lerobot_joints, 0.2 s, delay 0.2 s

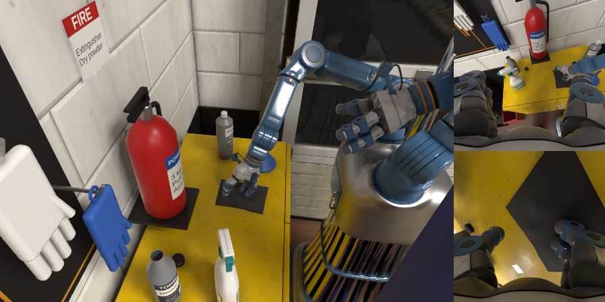R joints -9 67 26 91 93 -28 50, 540 151 42, 37 34 -87, -64 -58 -50, 69, tips 0 -47 116, 16 44 117, -15 44 117. L joints 41 -44 3 124 37 47 18, 296 340 495, 87 0 -50, -9 -98 -15, 115, tips 0 72 116, 15 -71 117, -15 -71 117. Torso joints 281. Camera 447 876 861, 13 -74 -66, -99 -16 -1
{"right_j1.pos": -8.8, "right_j2.pos": 66.9, "right_j3.pos": 25.6, "right_j4.pos": 90.6, "right_j5.pos": 92.6, "right_j6.pos": -27.6, "right_j7.pos": 50.0, "right_grip.pos": 60, "right_thumb_x.pos": 0.0, "right_thumb_y.pos": -46.9, "right_thumb_z.pos": 115.9, "right_index_x.pos": 15.6, "right_index_y.pos": 44.2, "right_index_z.pos": 117.4, "right_middle_x.pos": -14.6, "right_middle_y.pos": 44.5, "right_middle_z.pos": 117.2, "left_j1.pos": 41.1, "left_j2.pos": -44.2, "left_j3.pos": 2.7, "left_j4.pos": 124.2, "left_j5.pos": 36.7, "left_j6.pos": 46.6, "left_j7.pos": 17.7, "left_grip.pos": 100, "left_thumb_x.pos": 0.0, "left_thumb_y.pos": 72.0, "left_thumb_z.pos": 115.6, "left_index_x.pos": 15.2, "left_index_y.pos": -70.7, "left_index_z.pos": 117.3, "left_middle_x.pos": -15.2, "left_middle_y.pos": -70.7, "left_middle_z.pos": 117.3, "t1.pos": 280.9}

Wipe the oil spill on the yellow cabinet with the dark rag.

{"right_j1.pos": -11.5, "right_j2.pos": 59.6, "right_j3.pos": 26.5, "right_j4.pos": 94.1, "right_j5.pos": 95.9, "right_j6.pos": -34.7, "right_j7.pos": 49.4, "right_grip.pos": 39, "right_thumb_x.pos": 0.0, "right_thumb_y.pos": -35.4, "right_thumb_z.pos": 115.5, "right_index_x.pos": 14.9, "right_index_y.pos": 34.4, "right_index_z.pos": 117.0, "right_middle_x.pos": -15.7, "right_middle_y.pos": 34.7, "right_middle_z.pos": 117.1, "left_j1.pos": 41.0, "left_j2.pos": -44.2, "left_j3.pos": 2.5, "left_j4.pos": 124.2, "left_j5.pos": 36.7, "left_j6.pos": 46.6, "left_j7.pos": 17.6, "left_grip.pos": 100, "left_thumb_x.pos": 0.0, "left_thumb_y.pos": 72.0, "left_thumb_z.pos": 115.6, "left_index_x.pos": 15.2, "left_index_y.pos": -70.7, "left_index_z.pos": 117.3, "left_middle_x.pos": -15.2, "left_middle_y.pos": -70.7, "left_middle_z.pos": 117.3, "t1.pos": 280.9}
